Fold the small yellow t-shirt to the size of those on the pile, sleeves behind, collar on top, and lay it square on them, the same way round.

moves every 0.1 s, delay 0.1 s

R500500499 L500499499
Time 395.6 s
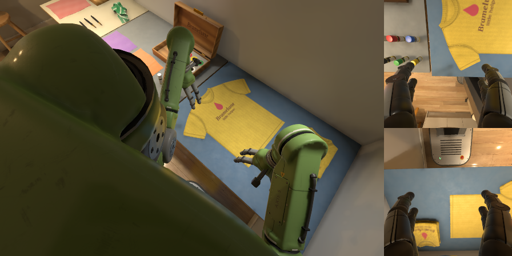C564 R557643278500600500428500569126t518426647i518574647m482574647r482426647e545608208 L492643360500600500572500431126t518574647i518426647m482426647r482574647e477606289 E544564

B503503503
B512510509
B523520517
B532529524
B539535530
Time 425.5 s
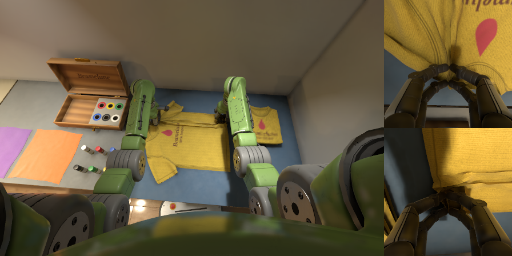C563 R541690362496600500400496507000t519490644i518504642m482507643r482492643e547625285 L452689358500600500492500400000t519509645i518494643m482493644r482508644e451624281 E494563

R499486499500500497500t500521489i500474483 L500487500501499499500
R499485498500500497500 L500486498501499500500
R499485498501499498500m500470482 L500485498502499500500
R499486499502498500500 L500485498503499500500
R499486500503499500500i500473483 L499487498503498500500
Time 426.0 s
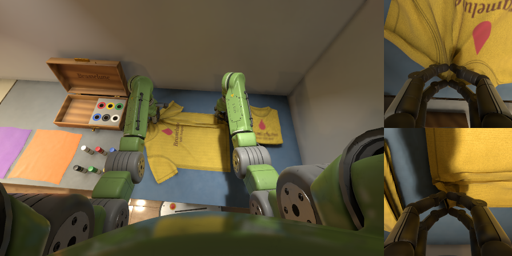C563 R541683361500600501400500506000t519490644i518504643m482507643r482492644e547624283 L452682357501600502494502400000t519509645i518494643m482493644r482508644e451623279 E494563

R499486500503499500500 L499487499503498500500
R498486500502498500500r500531481 L498487498503498500500
R498486500502498500500 L498486498503499500500
R498487500503498500500 L498486498503499500500
R498486501m500470481 L497486498503498500500
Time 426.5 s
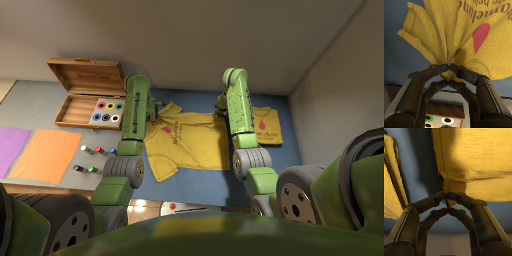C563 R540675361500600506400499503000t519490644i518504643m482507644r482492644e546623281 L451675357500600508497508400000t519509645i518494643m482493644r482508644e451623275 E494563

R497486501502499500500 L497486498503498500500
R497487502503498499500 L497487497503498500500
R497487501503498499500 L497487497503498500500
R496486502502499500500 L497486497503499500500
R495486503502499500500 L497486497503499500500
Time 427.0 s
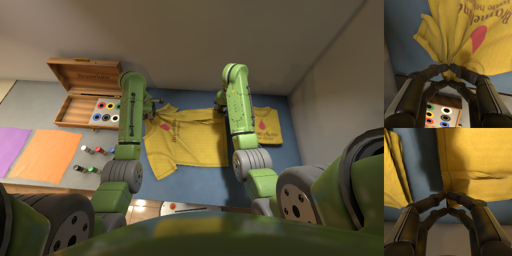C563 R539668363500599511400500500000t519490644i518504643m482507644r482492644e546622280 L450668356500599514500514401000t519509645i518494643m482493644r482508644e450622272 E494563

R496488502502498500500 L497487497503498500500
R498492501 L498492498
hold
hold
R500500499501500500500
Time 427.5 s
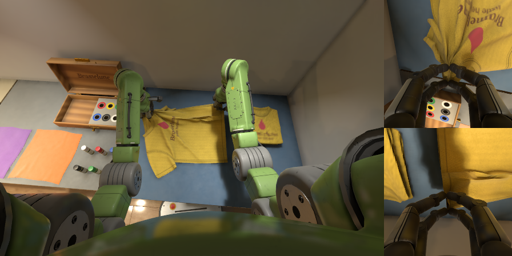C563 R537664364500599513400500498000t519490644i518504643m482507644r482492644e546620281 L449664356500598518502518402000t519509645i518494643m482493644r482508644e450622270 E494563

hold
hold
hold
hold
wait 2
R500490501503499500500 L498492499502499500500
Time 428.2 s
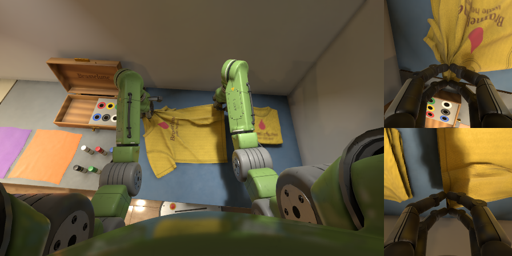C563 R537664364500599514400500498000t519490644i518504643m482507644r482492644e546621281 L449664356500598518502518402000t519509645i518494643m482493644r482508644e450622270 E494563

R499480504505497500500 L496485498504498500500
R498477504506497501500 L496482496505497500500
R498478505507497501500 L496482496504497500500
R498479505507497500500 L495482497504497501500
R496479505506497500500 L495483497504497501500
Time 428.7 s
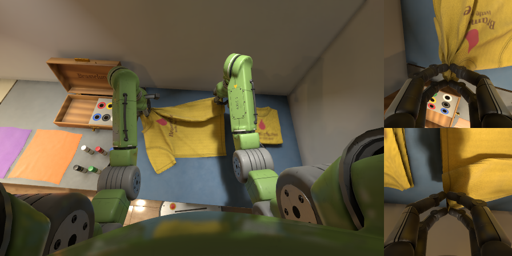C563 R536654367498597524400500494000t519490644i518504643m482507644r482492644e546620280 L447656355499597524506524403000t519509645i518494643m482493644r482508644e450621267 E494563

R496479505506497501500 L495483497505497500500
R496479505507497501500 L495484497505497500500
R496479504507497501500 L495483496504497501500
R495479504506497501500 L495483495504497501500
R495480505506497500500 L495483496504497500500e499501496
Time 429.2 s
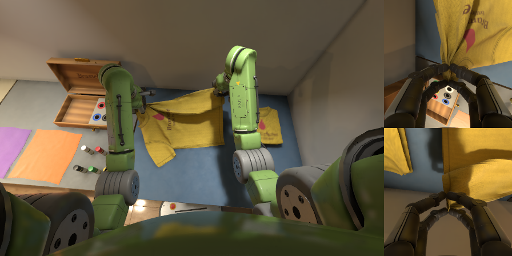C563 R534642370495593536401499488000t519490644i518504643m482507644r482492644e545619279 L444647354496594533511533406000t519509645i518494643m482493644r482508644e450620264 E494563

R495481505507497500500 L495484496504497500500e499501497
R495481505506496501500t500521488e500495501 L494484496504497501500e500500497
R494481504504496502500t500522488m500469481 L494484496504496502500
R494481504504496502500 L495483496504496502500
R493481505505496502500 L495484495503496501500
